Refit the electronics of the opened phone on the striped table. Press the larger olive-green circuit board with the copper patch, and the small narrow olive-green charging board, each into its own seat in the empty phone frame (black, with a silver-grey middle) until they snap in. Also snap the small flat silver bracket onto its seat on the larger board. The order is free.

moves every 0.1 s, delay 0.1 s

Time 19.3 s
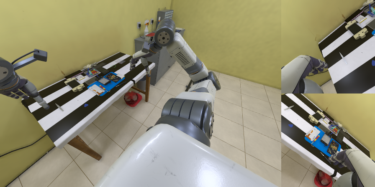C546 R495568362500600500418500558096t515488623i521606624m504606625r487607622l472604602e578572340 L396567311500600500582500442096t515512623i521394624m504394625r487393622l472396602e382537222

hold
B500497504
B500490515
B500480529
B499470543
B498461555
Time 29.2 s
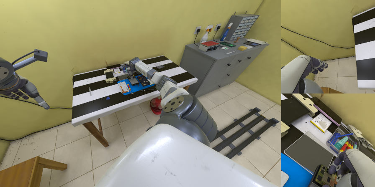C546 R472634440500600498459502591014t517527607i517566608m506545563r490543556l478542550e534586354 L396567311500600500582500442096t515512623i521394624m504394625r487393622l472396602e382537222

R500502500
R500504500
R500505500
R500504500500499500500
R500503500
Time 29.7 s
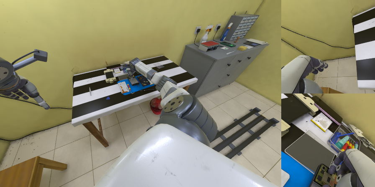C546 R472636440500600498459502591014t517527607i517566608m506545563r490543556l478542550e534587354 L396567311500600500582500442096t515512623i521394624m504394625r487393622l472396602e382537222

hold
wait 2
Rt500503499i500496499
Rt500500499i500499500
R500498500t500498500i500502500
R501496501
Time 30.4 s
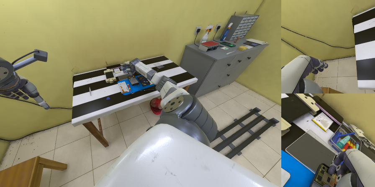C546 R472636440500600498458502591014t517527607i517566609m506545563r490543556l478542550e534587354 L396567311500600500582500442096t515512623i521394624m504394625r487393622l472396602e382537222

R503495503
R506497505t500501500m500499505r500498504l500498504
R506499505m500499506l500499503
Rm500500506r500498507l501498506
Rm500500506r500500504l501499502
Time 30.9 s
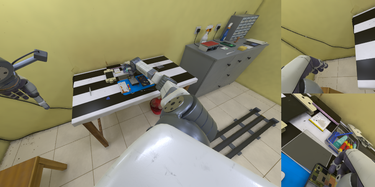C546 R474635441501600498459502591015t517526607i517568608m506544567r490541558l478540553e534586354 L396567311500600500582500442096t515512623i521394624m504394625r487393622l472396602e382537222

Rm500500505r500500503l501498503
Rm500499504r500500502l501499503
Rt500505500i501494500r500499504l500500504
Rm500500501
R500501500
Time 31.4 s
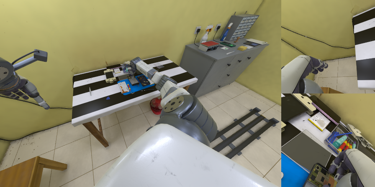C546 R474635442500600499459502591013t517527607i517567608m506543574r490541564l479539558e534586354 L396567311500600500582500442096t515512623i521394624m504394625r487393622l472396602e382537222

Ri500494500
R500502500500501501500t500501500i500494500
R500502499t500502500i500494500
R500502499t500503499i501494499
Rt500504499i501494499
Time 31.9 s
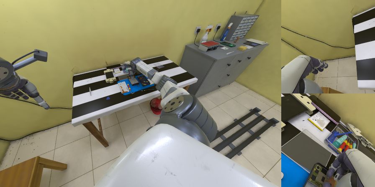C546 R474635441500600498459501591004t517532607i518557609m506544574r490540566l478539560e534587354 L396567311500600500582500442096t515512623i521394624m504394625r487393622l472396602e382537222

R500501500t500504499
R500504500t500503500
R500507500t500503500
R500509500t500503500
R500511500t500504500
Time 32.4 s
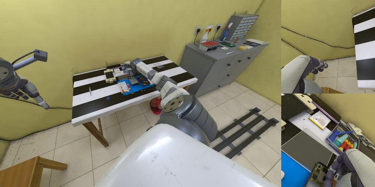C546 R474637441499600499459501591000t518537606i519551607m506544574r490540566l478539560e534587354 L396567311500600500582500442096t515512623i521394624m504394625r487393622l472396602e382537222

R500513499t500504500
R501516499
R501518499t500504501
R501520499
hold
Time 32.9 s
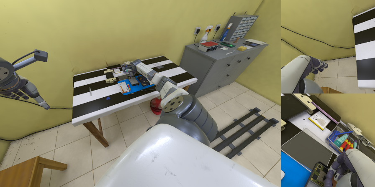C546 R474637443498600500459499591000t517540606i520551606m506544574r490540566l478539560e533588355 L396567311500600501582500442096t515512623i521394624m504394625r487393622l472396602e382537223

R500519500t501501499i500499500
R500514500t502510494i502491495m500500498r500500497l500500498
R501509499t503517488i503485490m500500497l501500497
R501504499t504520487i504483489m500500497r500500497
R501499499m500500497r500500497l501501497
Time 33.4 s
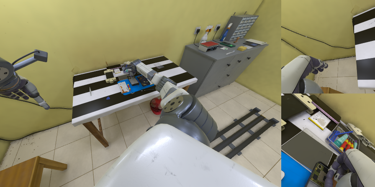C546 R474637442498600500459500591000t518541604i520551605m506544572r490540564l479539558e534588354 L396567311500600501582500442096t515512623i521394624m504394625r487393622l472396602e382537222

Ri504483488m500500497r500500497
R500500500t503520486i504482487m500500497r500500497l500500498
R500500500m500500497r500500497l500500498
Rt503521485m500500497l500500498
Rt504521485i504481486m500500497r500501497l500501498
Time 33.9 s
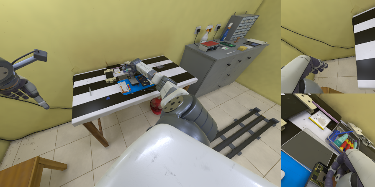C546 R474637441499600499459501591000t517541605i520551607m507544568r490540560l479540555e534587354 L396567311500600500582500442096t515512623i521394624m504394625r487393622l472396602e382537222

R501495499500501500500t504518487i504484488m500500499r500500499l500500499
R503485497500502500500t502507494i502495495m500500502r500500502l500500502
R509482492500507499500t500494499i499508500m500500505r500500504l501498503
R517489484500513499500t499488502i498513502m500500506r500500504l500499506
R522498478501517498500i496513503m500500506
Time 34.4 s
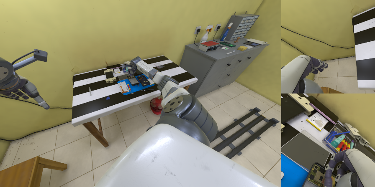C546 R475632440500600499463501593000t518541604i523551605m507544568r491540560l479540555e537586354 L396567311500600500582500442096t515512623i521394624m504394625r487393622l472396602e382537222

R523502476501518498500t500493501i498507501r500500502e532496494
R523502476501519498500i499502500r500500502
R523502476500519498500
R524502476500519499500t500501500i499499500r500500502
R524502476500519499500
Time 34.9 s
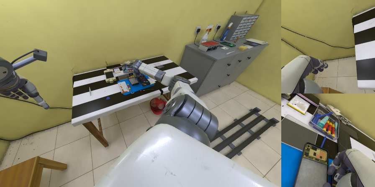C546 R487632428503600500494500600008t517530606i518564608m507544574r491540564l478539559e552584351 L396566311500600500582500442096t515512623i521394624m504394625r487393622l472396602e382537222

R524502477500519498500r499500502
R522501477500518498500
R520501480500516498500
R516501484500513498500
R510501490500509499500
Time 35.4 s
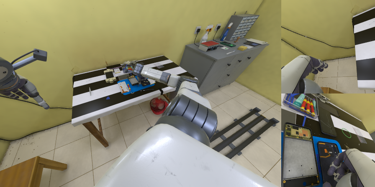C546 R498633417505600500525498597007t517531606i518563608m507544574r490540566l478539559e561582348 L396566311500600500582500442096t515512623i521394624m504394625r487393622l472396602e382537222

R504501495
hold
hold
hold
R506506503
R511512505
